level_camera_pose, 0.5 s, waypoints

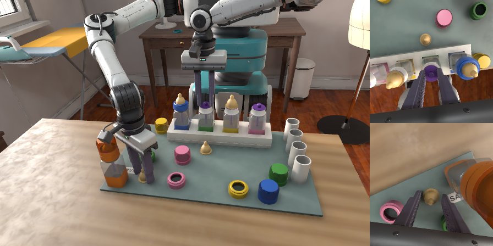R -162 532 535, 0 100 0, -72 0 69, 48. L 38 406 724, 0 100 0, -98 0 20, 27. Base. Camera 558, -4 56 83, 100 7 0
R460633384500600500428500569048 L509601431500600500402500520027 B500500500

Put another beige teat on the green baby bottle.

R460633384500600500428500569024 L510597431500600500402500521027
